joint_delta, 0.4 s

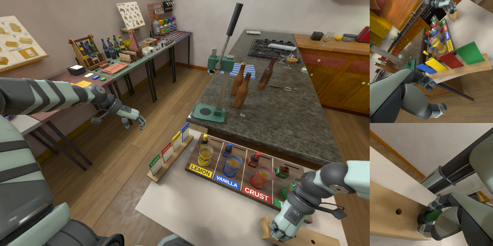R joints 142 36 3 128 25 -45 -172, 265 -271 74, 0 0 -100, -85 53 0, 24, tips 13 19 105, 20 56 106, 5 57 105, -9 34 55. L joints 148 37 -8 92 -17 -51 -85, 488 329 188, -1 0 -100, -35 94 0, 37, tips 13 -15 104, 20 -64 105, 5 -64 105, -9 -34 55. Torso joints 745. Base. Camera 133 18 640, 68 16 -71, 22 -98 0

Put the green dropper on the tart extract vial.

R536498494511507479504483t502519495i499492497m499492497r500500497 L501500499501500500500501t500500500i500500500m500501500r500500500 B500500500
